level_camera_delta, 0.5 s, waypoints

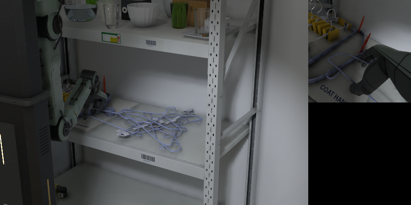R -308 855 2177, -23 97 8, 42 2 91, 74, tips 20 11 149, 31 107 149, 8 100 149, -13 50 68. Base. Camera 901, 0 35 94, 100 1 0

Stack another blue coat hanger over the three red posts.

R485478496504477509481t500523498i499485500m500492499r500502499 B500500500
